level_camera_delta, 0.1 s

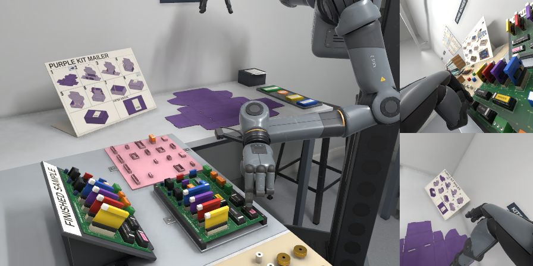R 66 104 1465, 0 100 0, -96 0 28, 96, tips 17 -13 122, 29 106 123, 6 107 125, -18 107 121. L 115 443 621, -3 91 -42, 0 42 91, 0, tips 23 -44 81, 24 -51 125, 6 -44 75, -13 -40 67. Base. Camera 1342, 0 41 91, 100 0 0

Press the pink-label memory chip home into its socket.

R498500497500500500500 L500502497502500498500t500500500i499509497m500500500r500500500 B500500500
